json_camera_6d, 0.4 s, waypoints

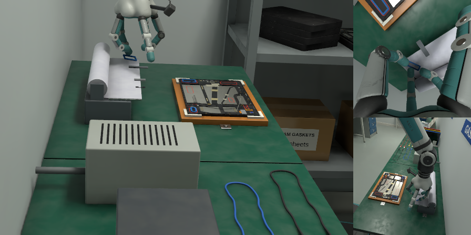R -106 -169 1479, -6 93 37, -99 -3 -10, 29, tips 0 -24 131, 112 -36 130, 16 19 131, -13 12 149, -111 -36 130. Base. Camera 488, 6 -93 -37
{"arm": {"position": [-0.106, -0.169, 1.479], "rotation": [0.083, 0.374, -0.924, -0.995, -0.026, -0.100], "gripper": 0.029, "thumb": [0.000, -0.024, 0.131], "index": [0.112, -0.036, 0.130], "middle": [0.016, 0.019, 0.131], "ring": [-0.013, 0.012, 0.149], "little": [-0.111, -0.036, 0.130]}, "base": [0.000, 0.000, 0.000]}

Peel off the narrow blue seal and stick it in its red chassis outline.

{"arm": {"position": [-0.106, -0.169, 1.479], "rotation": [0.083, 0.374, -0.924, -0.995, -0.026, -0.100], "gripper": 0.024, "thumb": [0.000, -0.024, 0.131], "index": [0.111, -0.036, 0.130], "middle": [0.016, 0.019, 0.131], "ring": [0.007, 0.004, 0.139], "little": [-0.110, -0.037, 0.130]}, "base": [0.000, 0.000, 0.000]}
